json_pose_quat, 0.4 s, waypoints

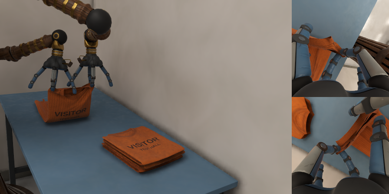R 445 -424 1043, -11 -11 -99, 69 71 -16, 1, tips 0 -12 174, 129 0 171, 1 8 172, -115 0 177. L 260 -302 1035, -25 -5 -97, -77 -60 23, 0, tips 0 11 174, 115 0 177, 0 -8 172, -116 0 177. Base. Camera -888 -1378 1489, 87 39 -30, 43 -90 7
{"right": {"position": [0.445, -0.424, 1.043], "rotation": [0.030, -0.375, -0.923, 0.073], "gripper": 0.001, "thumb": [0.000, -0.012, 0.174], "index": [0.129, 0.000, 0.171], "middle": [0.001, 0.008, 0.172], "ring": [-0.115, 0.000, 0.177]}, "left": {"position": [0.260, -0.302, 1.035], "rotation": [0.077, 0.888, -0.442, -0.103], "gripper": 0.000, "thumb": [0.000, 0.011, 0.174], "index": [0.115, 0.000, 0.177], "middle": [0.000, -0.008, 0.172], "ring": [-0.116, 0.000, 0.177]}, "base": [0.000, 0.000, 0.000]}

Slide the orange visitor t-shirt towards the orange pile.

{"right": {"position": [0.503, -0.335, 1.106], "rotation": [0.034, -0.378, -0.922, 0.079], "gripper": 0.000, "thumb": [0.000, 0.008, 0.160], "index": [0.130, 0.000, 0.170], "middle": [0.000, -0.017, 0.152], "ring": [-0.116, 0.000, 0.177]}, "left": {"position": [0.316, -0.218, 1.097], "rotation": [0.088, 0.886, -0.441, -0.115], "thumb": [0.000, -0.008, 0.161], "middle": [0.000, 0.018, 0.152]}}
